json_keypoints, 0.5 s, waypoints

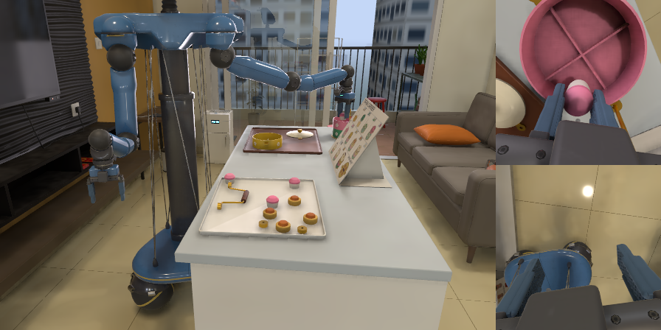R 451 -271 788, 5 0 -100, 0 -100 0, 94. L -34 863 947, -1 -1 -100, 89 46 -1, 34. Base. Camera 1777 22 1361, -93 17 -34, 18 98 -1
{"right": {"points": [445.2, -270.9, 908.1, 451.0, -214.2, 788.1, 451.3, -328.2, 788.3]}, "left": {"points": [-33.1, 863.8, 1067.3, -9.7, 875.6, 947.1, -58.1, 850.7, 947.5]}, "base": [0.0, 0.0, 0.000]}

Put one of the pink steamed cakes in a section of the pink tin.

{"right": {"points": [445.2, -271.0, 908.0, 451.1, -214.2, 788.0, 451.3, -328.2, 788.2]}, "left": {"points": [-33.4, 862.6, 1025.9, -10.6, 874.0, 905.7, -57.6, 849.8, 906.1]}}
